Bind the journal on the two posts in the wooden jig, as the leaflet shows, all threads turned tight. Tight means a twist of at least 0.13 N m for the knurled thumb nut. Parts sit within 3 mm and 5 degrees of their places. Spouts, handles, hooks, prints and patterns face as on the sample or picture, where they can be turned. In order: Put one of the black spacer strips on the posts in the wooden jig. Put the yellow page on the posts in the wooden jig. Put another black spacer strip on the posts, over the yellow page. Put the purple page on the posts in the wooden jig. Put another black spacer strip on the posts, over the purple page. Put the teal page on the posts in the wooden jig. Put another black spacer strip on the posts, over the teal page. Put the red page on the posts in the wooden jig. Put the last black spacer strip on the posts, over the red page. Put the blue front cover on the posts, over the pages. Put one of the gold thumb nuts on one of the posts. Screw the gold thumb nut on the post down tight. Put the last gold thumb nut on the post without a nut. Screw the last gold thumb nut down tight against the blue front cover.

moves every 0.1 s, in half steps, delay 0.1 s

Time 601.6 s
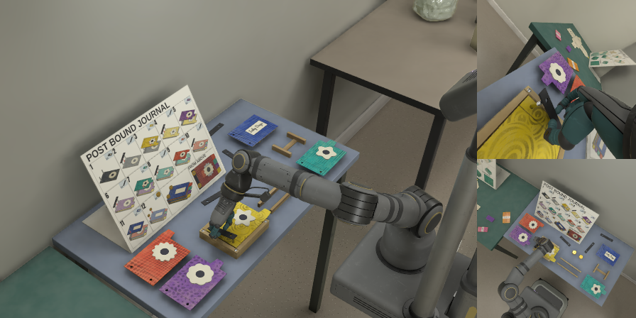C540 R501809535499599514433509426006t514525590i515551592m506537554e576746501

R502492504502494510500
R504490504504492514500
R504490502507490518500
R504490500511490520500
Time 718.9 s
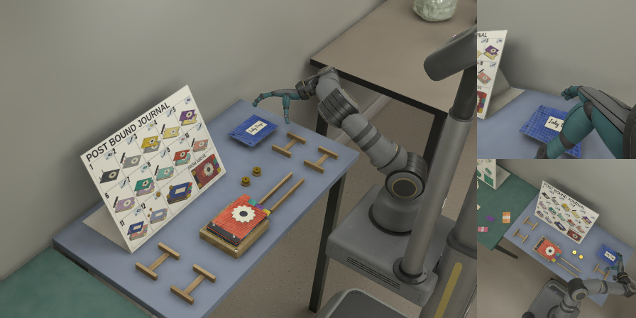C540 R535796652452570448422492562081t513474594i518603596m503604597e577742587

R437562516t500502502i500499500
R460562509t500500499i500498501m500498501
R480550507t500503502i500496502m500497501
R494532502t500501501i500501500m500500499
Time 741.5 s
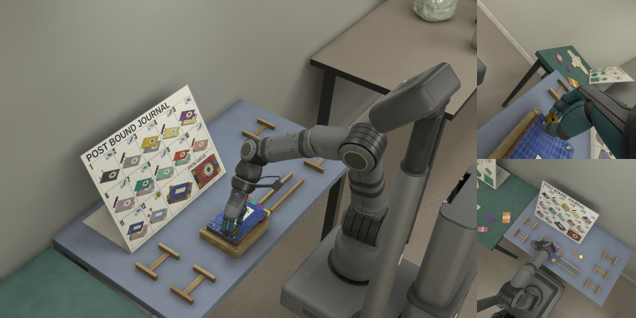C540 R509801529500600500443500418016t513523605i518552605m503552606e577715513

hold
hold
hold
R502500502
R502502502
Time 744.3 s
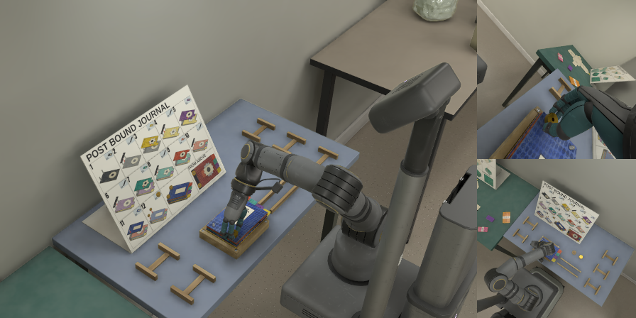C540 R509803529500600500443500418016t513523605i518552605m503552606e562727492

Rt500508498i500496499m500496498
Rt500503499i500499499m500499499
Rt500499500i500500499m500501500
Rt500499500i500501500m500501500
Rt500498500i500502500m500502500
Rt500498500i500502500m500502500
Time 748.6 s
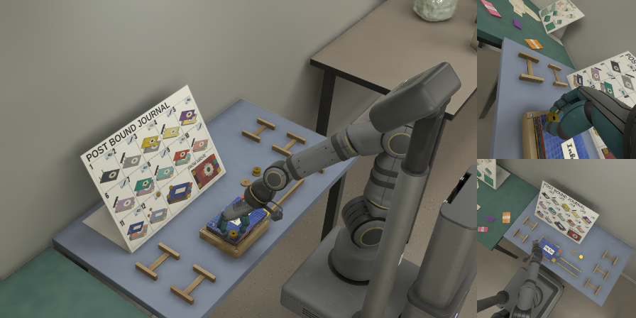C540 R509804529500600500400500492016t513526604i518555605m503555605e600715525

R496500500498578500500
R496500502498580500500
R498500502500586500500
R498500504500602500500
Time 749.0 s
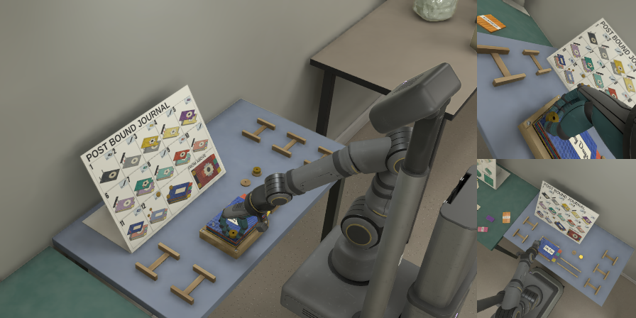C540 R509803529500600500408500538016t513526604i518555605m503555605e600715510

R498500504500614500500
R496500504500620502500e427506466
R496498504500620502500
R498498504500622502500e410524451
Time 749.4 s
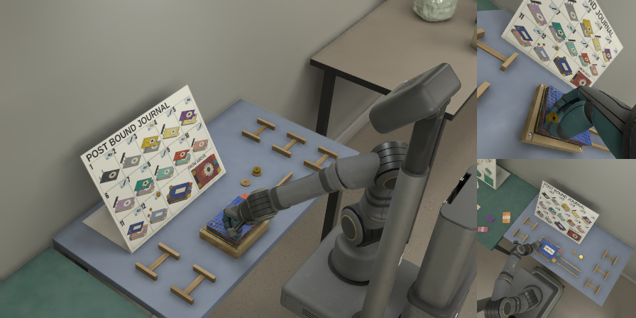C540 R509803530500600500458500591016t513525604i518554605m503554604e591717500

R500500502500622502500
R500504500500622500500
R500504500498612498500t501508498i500495499m501498499e406558447
R500504500498588498500t500502500i500499500m500499500
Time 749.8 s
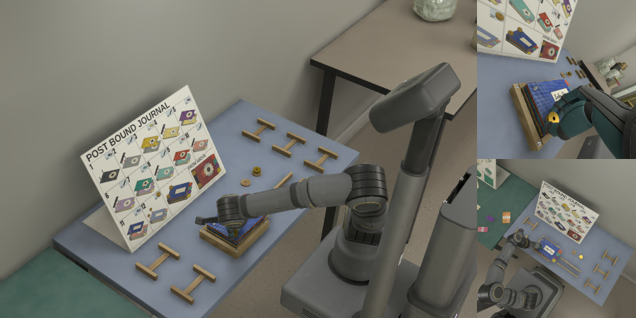C540 R509803530500600501530499595016t513526604i518555605m503554605e576723490

R500500502498556500500t500499500i500501500m500501500
R500498502498514500500t500499500i500501500m500501500
R500498502498474500500t500498500i500502500m500502500
R500498502500432500500t501498500i500502500m500502500e555462522
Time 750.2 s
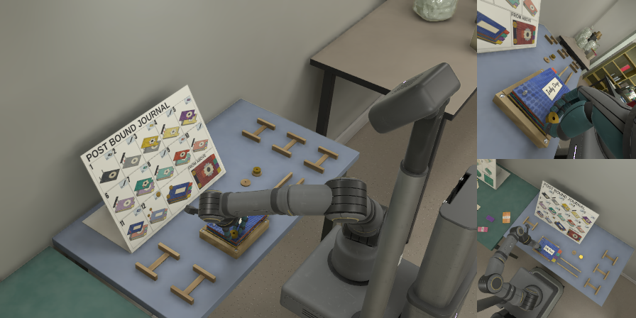C540 R508804530500600500556500583020t512524604i518556605m503556605e566729486

R500498500500404500500t501497500i500503500m500503500
R500498500500386500500t500497500m500502500
R500500500500382500500t500497500
R502504498500380500500m501501500e592466559
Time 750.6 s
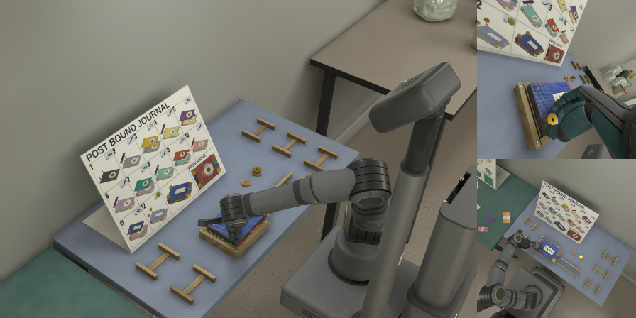C540 R508803530500600500512500599025t513521604i518559605m503559605e577721492

R502506498498380498500
R502504496500378500500t500499500
R502500498500378500500
R502498500500390502500
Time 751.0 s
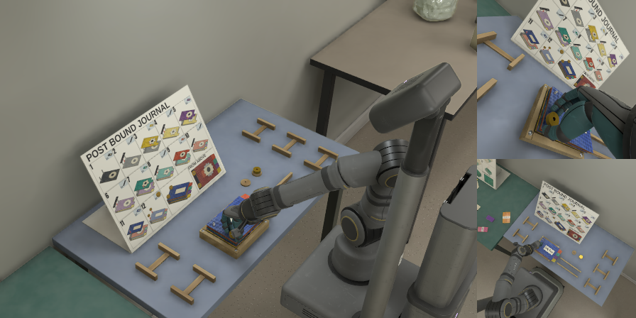C540 R509804529501600500435501576028t513519604i518560605m504560605e592716501

R500496502500404502500
R500498504500414502500e521492575
R500498504500418500500
R500500504500420500500e503498576
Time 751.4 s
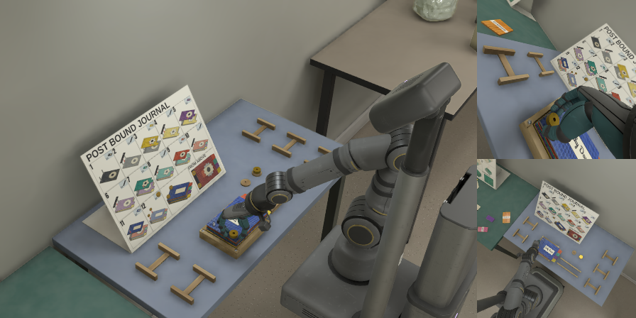C540 R509803529500600500403500526028t513519604i518560605m504560605e600715512

R500500504500420500500
R500500504500410500500
R502500504500396500500
R500500504500384502500
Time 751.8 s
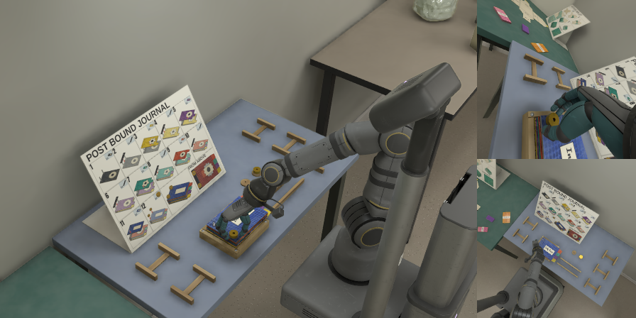C540 R509804529501600500403501476028t513519604i518560605m504560605e599715525

R500498504500378502500
R498496504500374504500
R498498504498374502500
R500500504498372500500
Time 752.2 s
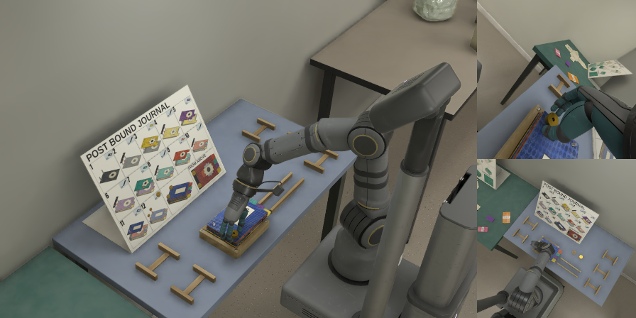C540 R509803530500600501445501417028t513519604i518560605m504560605e583714523

R502500504498374500500
R502500504498376498500
R502500502498378498500i500499500
R500500502498396498500t500504500i500495500m500496500e443534486
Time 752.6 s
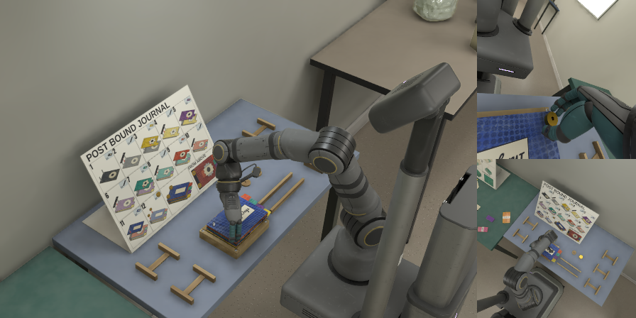C540 R509803530500600501518501402028t513519604i518560605m504560605e561721517

R500500502498422500500
R500500502500454500500t500504500i500494500m500496500
R502500502500478500500t500504500i500494500m500495500
Rt500499500i500499500
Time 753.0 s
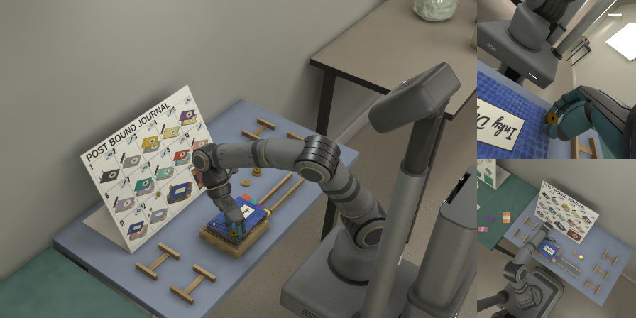C540 R509804530500600500559500419020t513522604i518555606m504556605e554726515

Rm500495500
Rt500501500i499496499m499500500
Rt500508498i499493498m500499499
R500500502500510500500t501509498i499492498m500498499
R500500502500524500500t500507498i500494498
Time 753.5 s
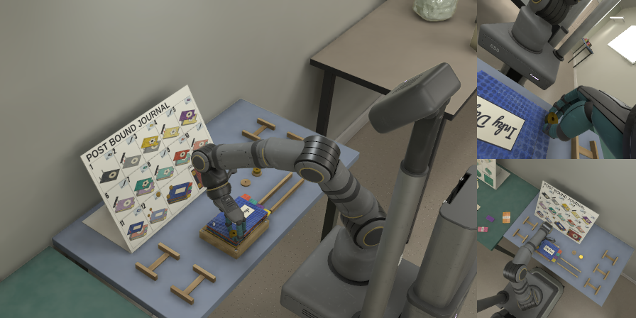C540 R509804530500600500560500420018t513523604i518553606m503553605e553726514

R500500500500552500500t500508498i500493498
R500500500500582500500t500509498i500492498m500497499
R500500500500606500500t501509498e554468508
R500500500500618500500
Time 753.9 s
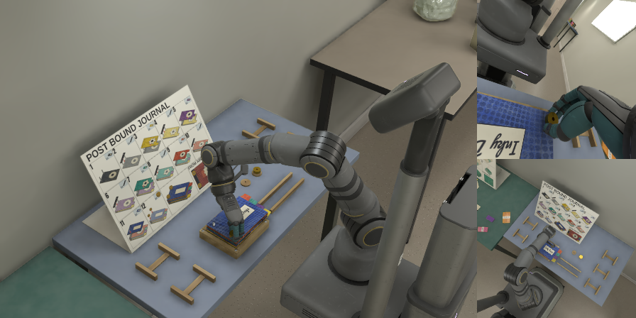C540 R509804530500600500529500404017t512523604i518552605m503553605e557724516

R500500500500624500500
R500500500500626500500t502510498
R500500500500626500500t502512497i499491497m500496498
R500500500500626500500t502513497
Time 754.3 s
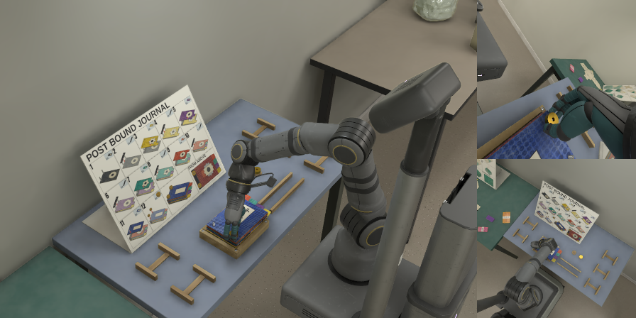C540 R509804530500600500456500410017t512523604i519552606m503553605e572717519

R500500500500624500500
R498500502500620502500
R496500502502610502500
R496498502502596502500
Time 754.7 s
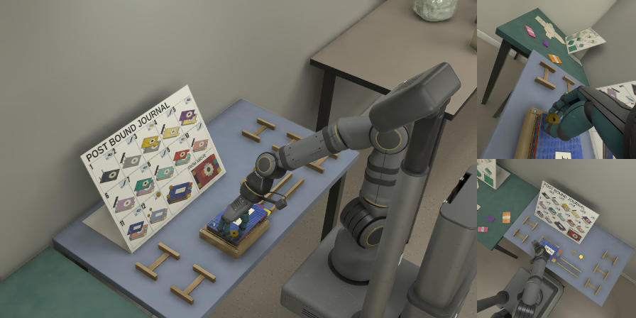C540 R509804529501600500407501464016t511524604i518551605m503553605e595715528

R496498502502584502500
R498500502500580502500
R498500500498580500500t503511497i499492497e495502422
R498500500498580500500t503509498i499493498m501497499
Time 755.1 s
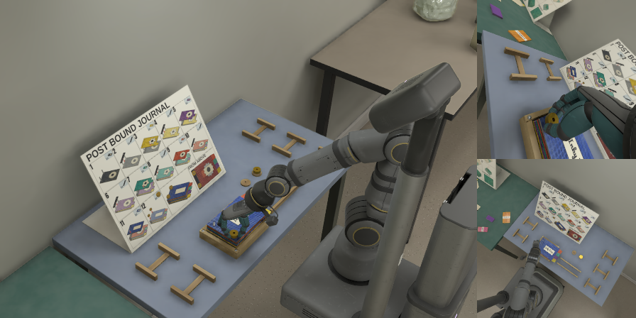C540 R509804530500600501401500516016t512524604i518551605m503553605e600715519

R498500500500584500500i499494498
R498500502500596500500t504510497i499493498
R498500502500608502500
R498500502500620502500t503511497i499491497m500496499e436512444
